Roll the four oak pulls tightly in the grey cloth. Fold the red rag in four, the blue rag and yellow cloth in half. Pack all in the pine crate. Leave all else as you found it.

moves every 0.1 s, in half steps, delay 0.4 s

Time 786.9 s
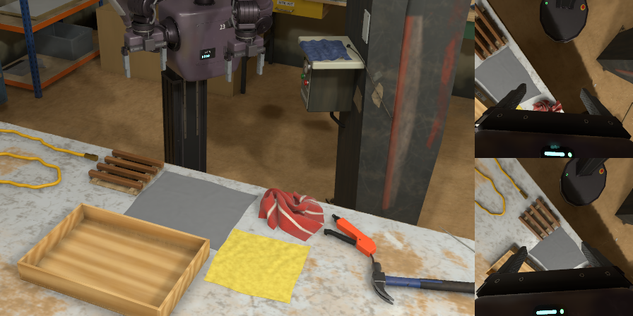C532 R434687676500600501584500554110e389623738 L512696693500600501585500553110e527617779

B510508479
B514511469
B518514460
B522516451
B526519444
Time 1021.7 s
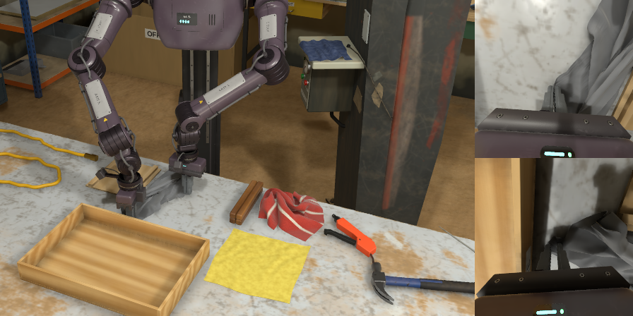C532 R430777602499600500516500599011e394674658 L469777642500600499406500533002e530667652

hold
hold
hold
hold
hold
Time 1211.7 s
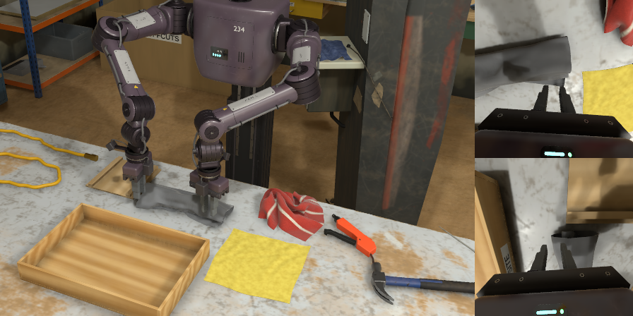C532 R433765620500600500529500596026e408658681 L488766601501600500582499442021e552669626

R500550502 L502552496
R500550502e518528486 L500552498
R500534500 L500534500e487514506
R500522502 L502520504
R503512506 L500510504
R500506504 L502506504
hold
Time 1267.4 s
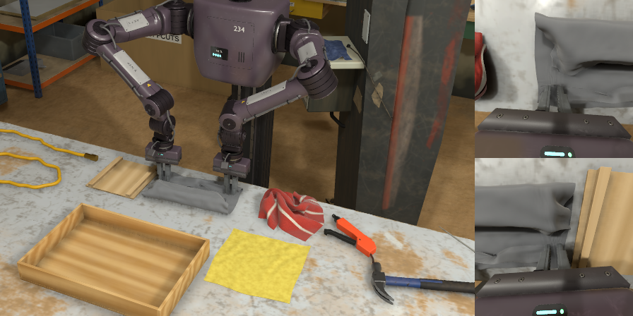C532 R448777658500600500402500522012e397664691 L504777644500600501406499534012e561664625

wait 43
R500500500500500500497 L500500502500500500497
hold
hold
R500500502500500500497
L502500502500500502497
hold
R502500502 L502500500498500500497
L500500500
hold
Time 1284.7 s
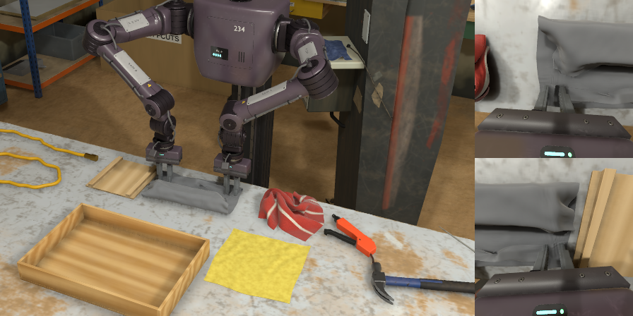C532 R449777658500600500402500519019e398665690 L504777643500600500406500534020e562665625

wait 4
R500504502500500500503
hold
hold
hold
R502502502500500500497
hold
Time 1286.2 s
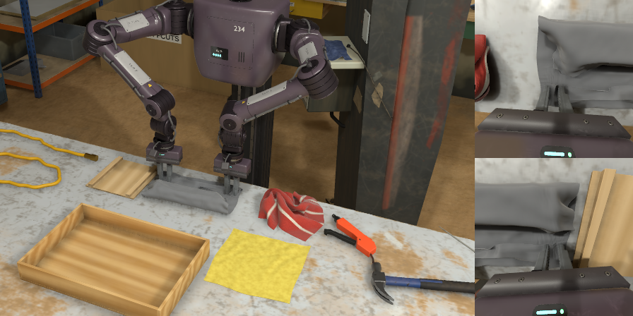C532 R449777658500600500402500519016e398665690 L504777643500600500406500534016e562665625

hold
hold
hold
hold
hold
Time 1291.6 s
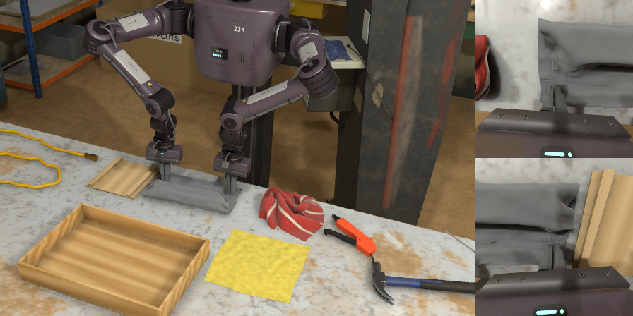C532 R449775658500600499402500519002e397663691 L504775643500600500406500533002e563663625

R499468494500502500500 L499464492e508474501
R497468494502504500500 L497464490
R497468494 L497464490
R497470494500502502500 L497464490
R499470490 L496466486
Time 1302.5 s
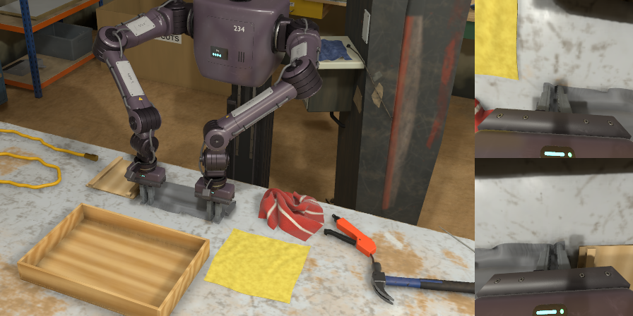C532 R439777627500600500405500532012e408666681 L491777608499600500406499533012e551665625

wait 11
R500500502498500500512 L500500502500500500512
hold
hold
hold
hold
hold
hold
hold
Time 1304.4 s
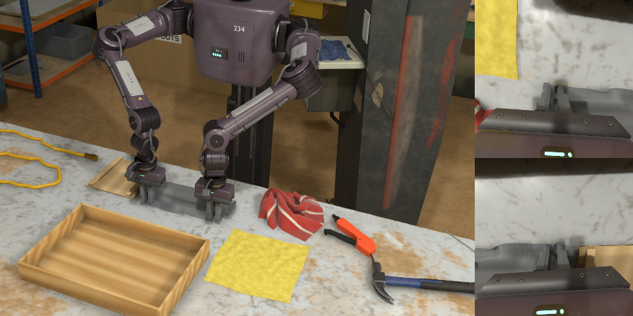C532 R439777627500600500405500532023e408666681 L491777608499600500406499533024e551665625

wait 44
R502494502 L502494502
R500462500 L500464500
R500432498 L498436498
R500446500 L498448500
Re506486495 L502480502
hold
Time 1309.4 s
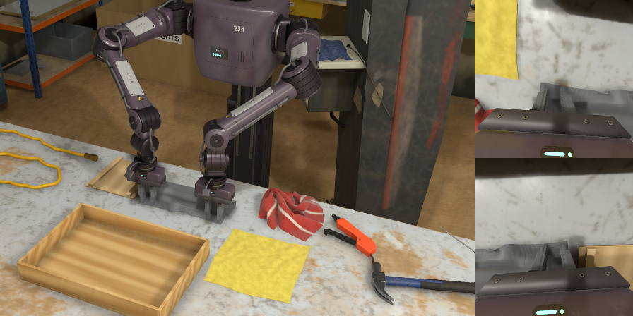C532 R439776627500600500405500532024e407664682 L492776608499600501406499533024e552663625

hold
hold
L500498504
R500496502 L501496506
R500496502 L501496506
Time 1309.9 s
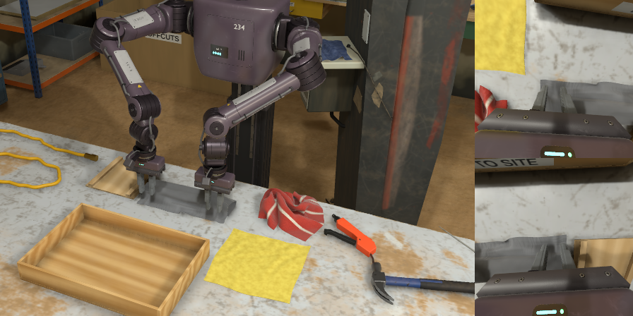C532 R439767627500600499405500532024e406660682 L491768607499600500406499533024e553659625

hold
hold
R495494507504516498540 L498494504500490500538
R489488513507530495540 L497490508500482500500
R490486515507534493540 L497488510500478500500
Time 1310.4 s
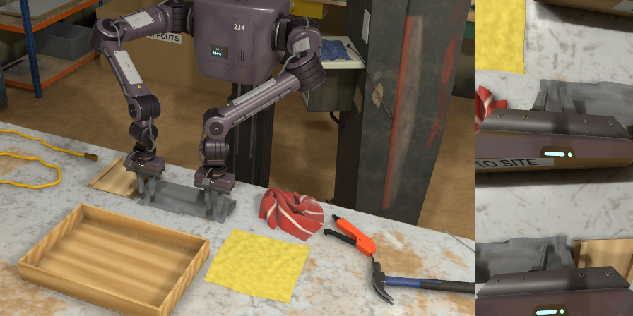C532 R438768626500600500405500532024e406660682 L491768608499600500406499533024e553659625

R490488515507534491540 L497488510500478500500
R489488513507534491540 L495486511500478500500
R489488513507534493540 L497488510500478500500
R489488513507534493537 L497488510500478500500
R489488513507534493500 L497488510500480500500
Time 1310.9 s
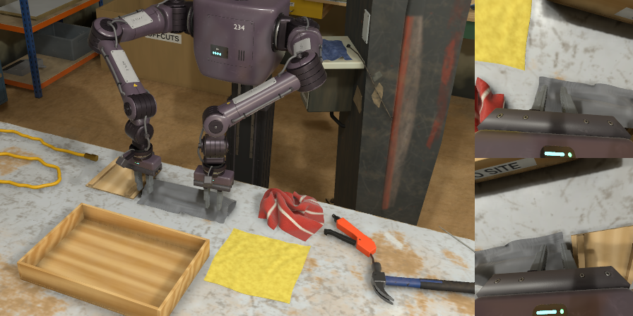C532 R437766628504600503412502548034e404660684 L490766609499600501403499523032e554659625

R489486513507534493500 L497486508500480500500
R489486513507534493500 L495486509500478500500
R491486513507534493500 L497488510498478500500
R489488513507534493500 L497488510500480500500
R489486511507534493500 L497486508500480500500
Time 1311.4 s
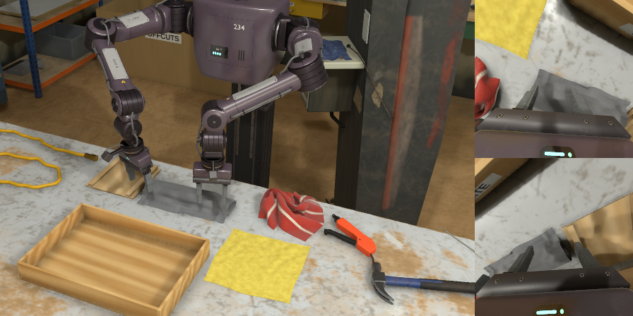C532 R433763631513599507433503574090e399662689 L489763611499600500400499502062e555659625

R491488513507532493500 L495488511500478500500
R493498513503530488500 L490494517500472500500
R494508515500528482500 L482498522500466500500
R492512517500526480500 L479500527500462498500
R494512515500524480500 L477500527500462500500
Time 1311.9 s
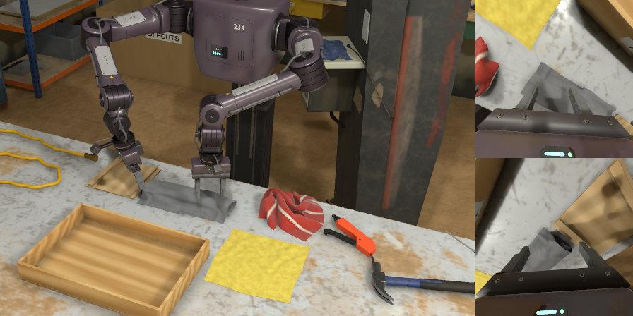C532 R430759634523597508464501593100e393664696 L488760613499600500402499480062e555660625

R494512515500524480500 L479502527500462500500
R494512515500524480500 L481502526500462500500e474500503
R493510513498526480500e483520542 L479500527500464500500e472490505
R493510513498526480500 L479498525500464500500e472500503
R493508513500524480500 L479498525500462500500e474508503
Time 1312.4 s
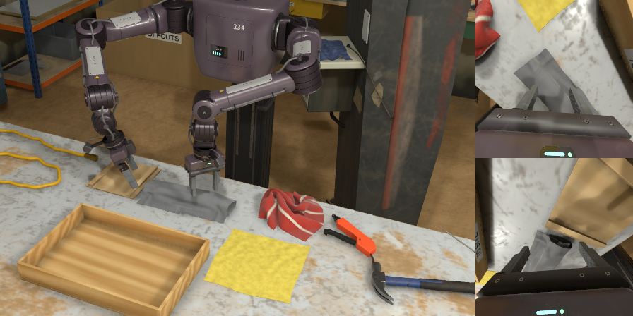C532 R427762638540591501489503599100e387670707 L482759619499600500414499448062e551663625

R496512515500526480500 L481502526500462500500e472502505
R493510513500526480500 L481500524500462500500e470494505
R493510513498526480500 L481500524500462500500e472504505
R493512513498526480500 L481502526500462500500e474514505
R493510511500522482500 L483500524500466500500e474506505
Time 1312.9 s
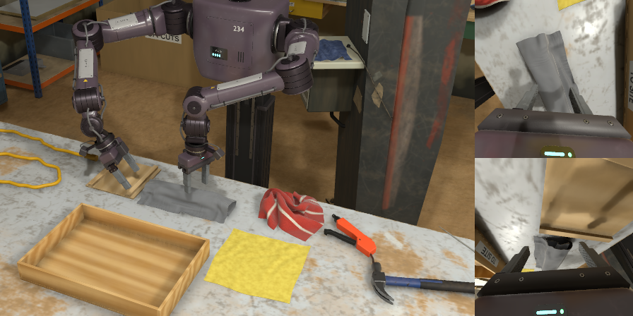C532 R425765641556582489514504599100e382675719 L476760626500600500438499422062e544663626

R497504506501514490500 L490500515498478500500e480496502
R500500502
hold
hold
hold
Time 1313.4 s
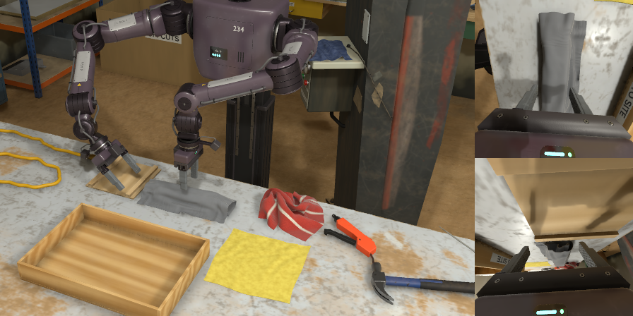C532 R423768644566571475536500593100e381679729 L470760633500600499467499406062e538663628

L502498502
R502498502 L504498500
R504498502
hold
hold
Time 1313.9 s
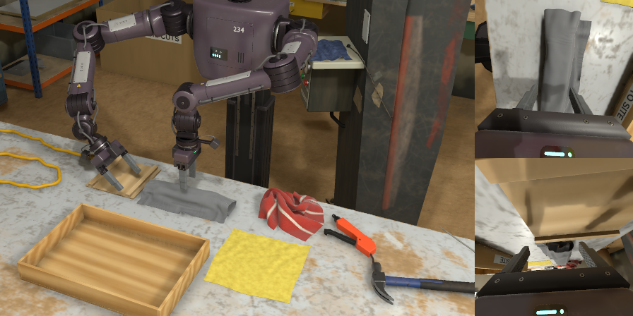C532 R423768644566571474537500593100e381679729 L470760633500600499469499405062e538663628

hold
L502506500500500502508
L502514498
L502516498500500500500
L500516498
L502522500
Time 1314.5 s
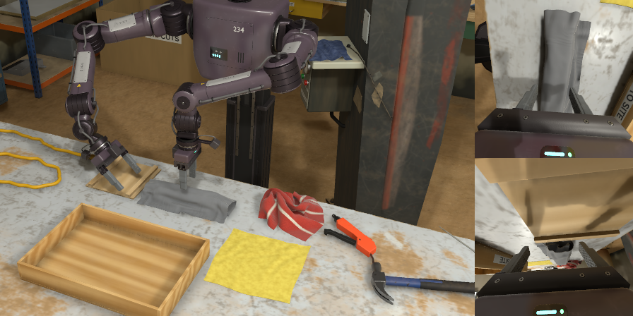C532 R423768644566571474537500593100e381679729 L470760632500600499469499405062e538663628

L502526502
L502528502
L502528502
L504526502
L502524500
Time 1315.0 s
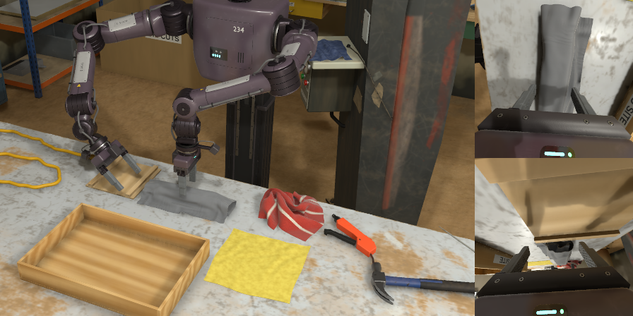C532 R423768644566571474537500593100e381679729 L470766632500600499469499405070e537666628

L502522502
L502520502
L502512502
hold
hold
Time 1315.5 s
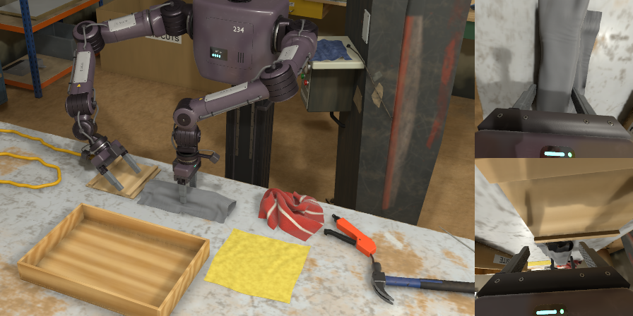C532 R423768644566571474537500593100e381679729 L470774632500600499469499405070e536671629

hold
L504498500500500500497
hold
L502498502
hold
L502498502500500500497
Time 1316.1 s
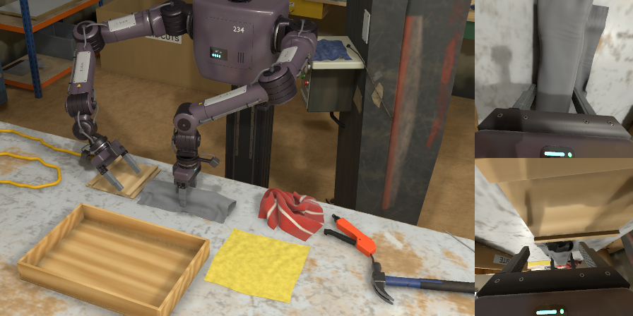C532 R423768644566571474537500593100e381679729 L470776632500600499469499405070e535672629

L502500502
L502500502500500500497
hold
hold
hold
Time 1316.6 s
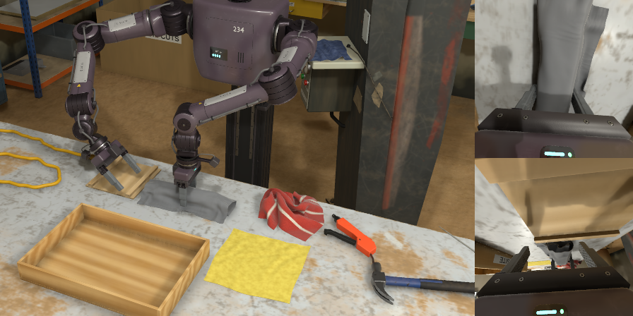C532 R423768644566571474537500593100e381679729 L470776632500600499469499405064e535672629

L502498502500500502497
hold
L504498502500500500497
hold
hold
hold
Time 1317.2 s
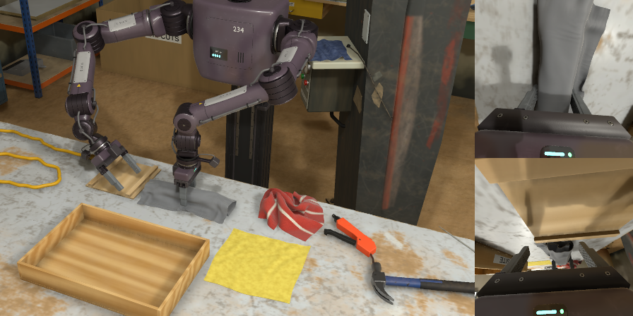C532 R423768644566571474537500593100e381679729 L470776632499600499469499405058e536672629

L502498502500500500497
hold
L502500502500500500497
hold
hold
L502498502
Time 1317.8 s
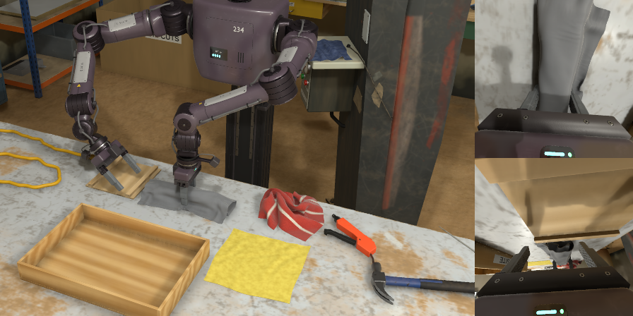C532 R423768644566571474537500593100e381679729 L470776632500600499469499405052e536672629

L502498502500500500497
hold
L502498502500500500497
hold
L502498502500500502497
hold
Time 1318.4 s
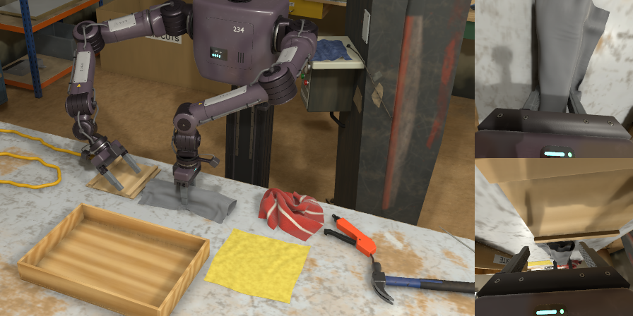C532 R423768644566571474537500593100e381679729 L470776632500600499469499405047e535672629

L504500500500500500497
hold
hold
hold
L502492502
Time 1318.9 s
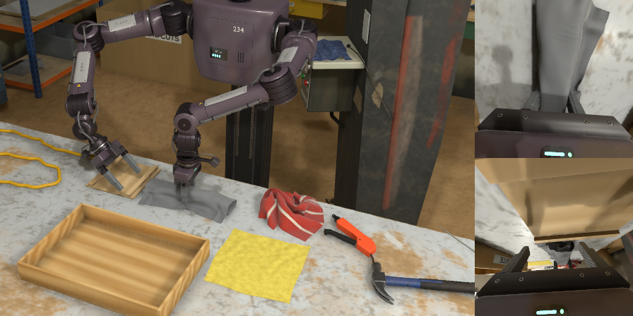C532 R423768644566571474537500593100e381679729 L470776632500600500469499405044e536672629

L502486502
R502494502 L502480502
R502488502 L502476502
R502486502 L502474502
R502486502 L502474504500500500497e500480500
R502486502 L502474502498500500497
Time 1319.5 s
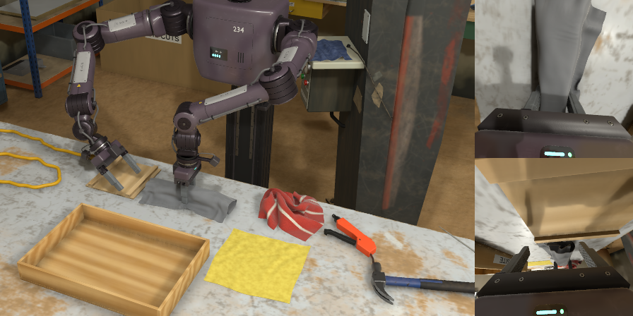C532 R423769644566571474537500593100e381679729 L470775632500600500468500405044e536671629

R502484502 L502470504
R502484504 L504468504
R502482502 L504470502500500500497
L502484504
L502494502500500500497
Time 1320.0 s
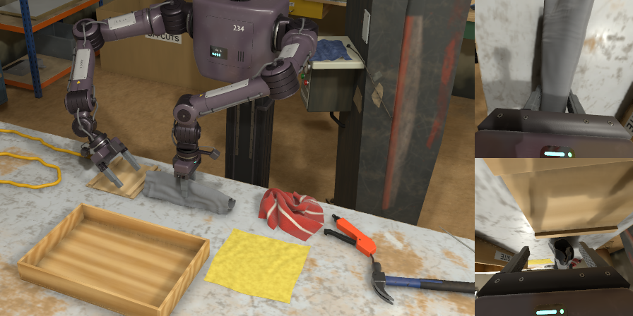C532 R423765644566571474537500593100e380677730 L470768632500600499468499405045e537666628

L502500502500500500497
hold
L502498502
L502498502500500500497
hold
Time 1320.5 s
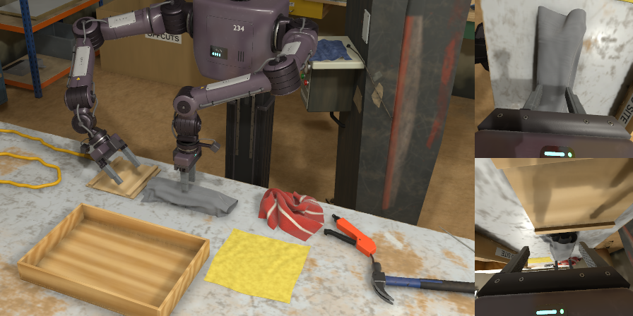C532 R423763644566571474537500593100e380677731 L470763633500600499468499405046e538664628

hold
hold
L504498502500500500497
hold
L502498500500500500497
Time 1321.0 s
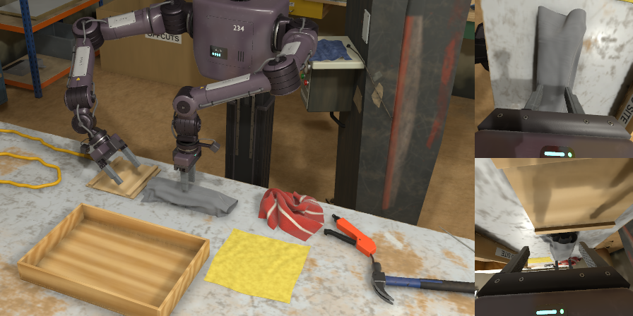C532 R423763644566571474537500593100e380677731 L470763633500600499468499405037e538664628

hold
L502498502500500502497
hold
L502500502500500500497
hold
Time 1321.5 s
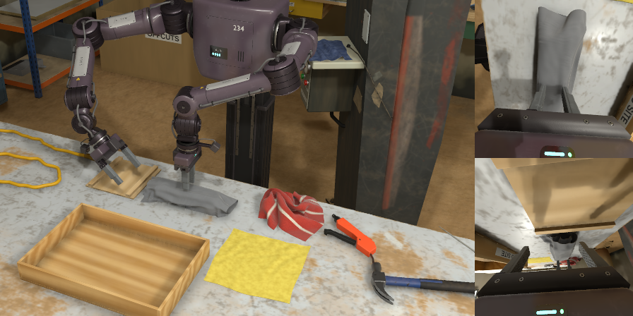C532 R423763644566571474537500593100e380677731 L470763632500600499468499405031e538664628

L502498502500500500497
hold
L504498500498500500497
hold
L502498502500500500497
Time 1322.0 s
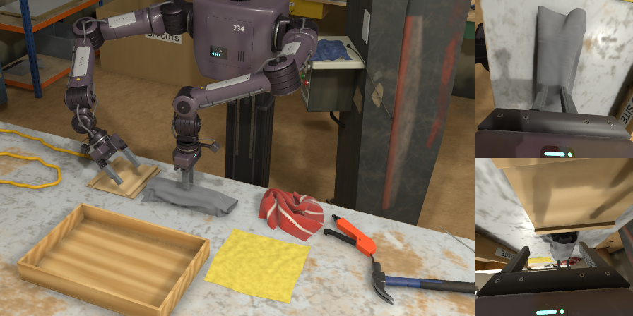C532 R423763644566571474537500593100e380677731 L470763633500600499468499405022e538665628

hold
L502500502500500500497
hold
L502498502500500500497
L502498502
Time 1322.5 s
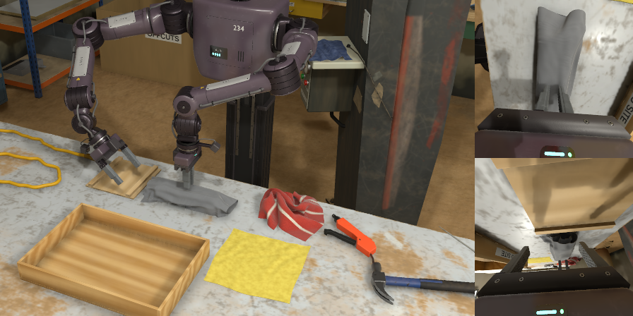C532 R423763644566571474537500593100e380677731 L470763633500600499468499405016e538664628

L502498502500500502497
hold
L504498500500500500540
L502494498500500500540
L502486496502500500540
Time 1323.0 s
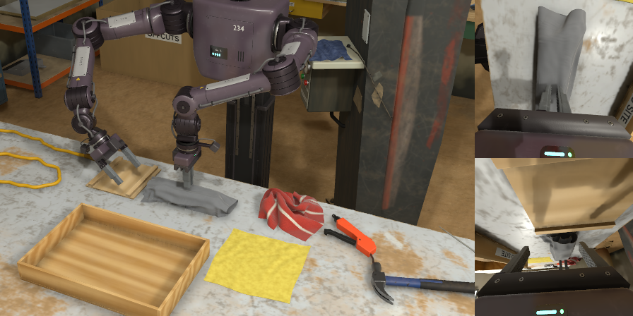C532 R423763644566571474537500593100e380677731 L470763633500600499468499405005e538665628

L502488496502500500540
L502494498500500500540
L502498502500500500540
L502498502500500500540
L504500502500500500540
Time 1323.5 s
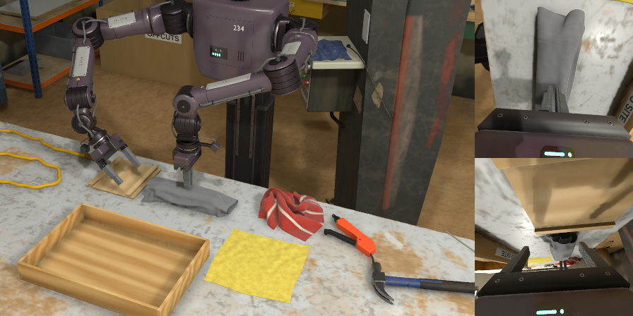C532 R423763644566571474537500593100e380677731 L470762632500600500468500405009e538664628

L504500502500500500540
L502498502500500500530
L502498502
hold
hold
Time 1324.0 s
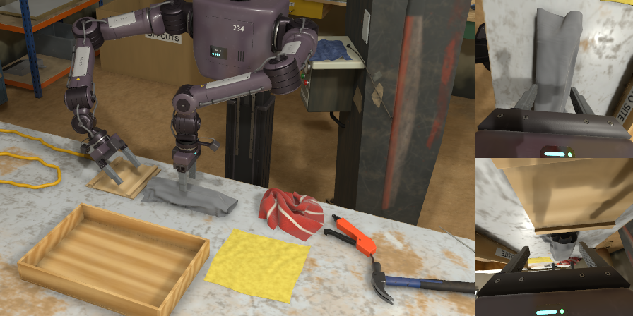C532 R423763644566571474537500593100e380677731 L470761632500600500468500405073e538664628

L502532502
L502564502
L502564500
L502546500
L504524502
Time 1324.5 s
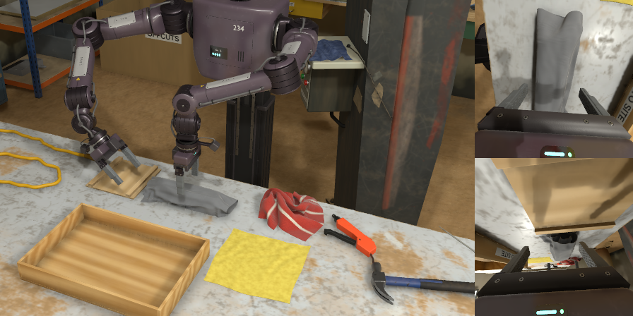C532 R423763644566571474537500593100e380677731 L470764632500600500468500405103e537665628

hold
hold
L502498502498500502476
hold
L502498500500500500500
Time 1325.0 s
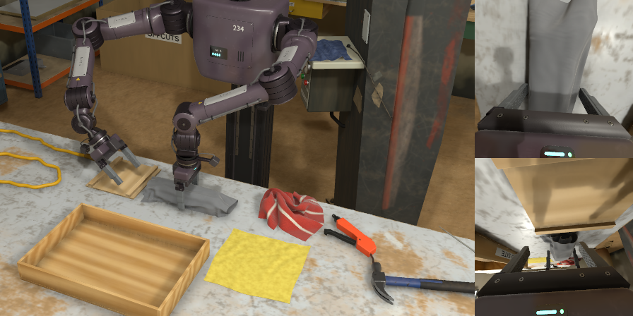C532 R423763644566571474537500593100e380677731 L470775632501600500468500405103e536672629

hold
hold
hold
hold
hold
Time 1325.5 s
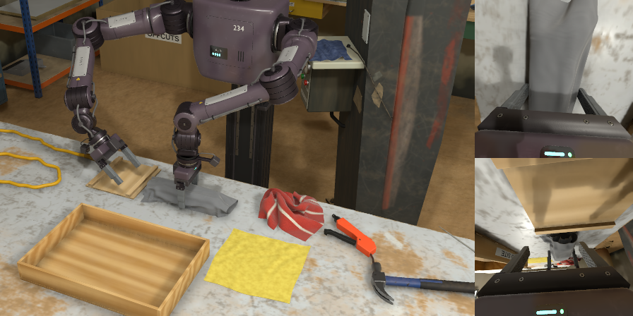C532 R423763644566571474537500593100e380677731 L470775632500600500468500405082e536672629

L502498502500500500497
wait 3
L502500502500500500497
hold
L504498502500500500497
hold
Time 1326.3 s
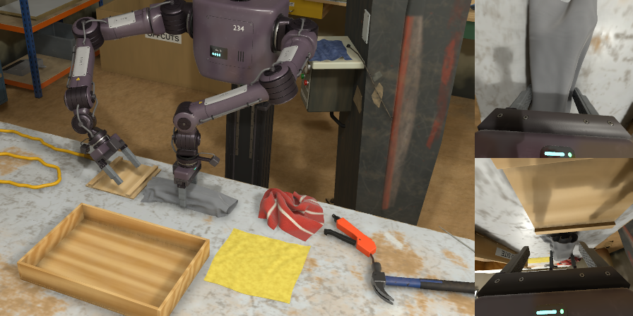C532 R423763644566571474537500593100e380677731 L470775632500600500468500405076e536671629

L502498500500500502497
hold
L502500502500500500497
hold
L502498502500500500497
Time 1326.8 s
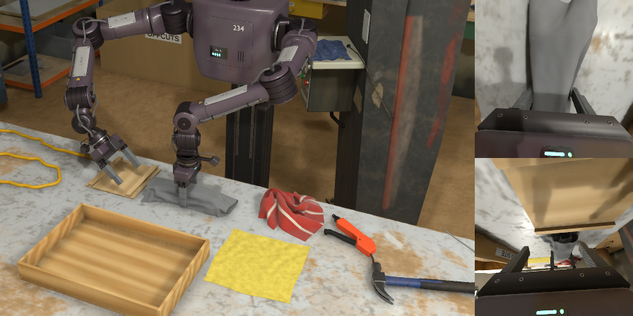C532 R423763644566571474537500593100e380677731 L470775632500600500468500405067e536671629

hold
L502498502500500500497
hold
L502498502500500500497
hold
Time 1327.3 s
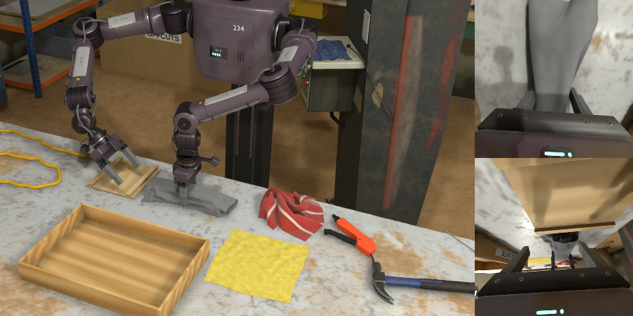C532 R423763644566571474537500593100e380677731 L470775632500600500468500405062e536672629

L502498502500500500497
hold
L504500500500500500497
hold
L502498502500500502497
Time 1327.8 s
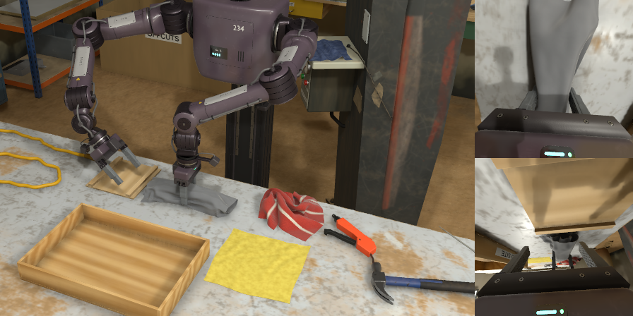C532 R423763644566571474537500593100e380677731 L470775632500600500468500405053e536672629

L502498502
L502498502498500500497
hold
L502500502500500500497
hold
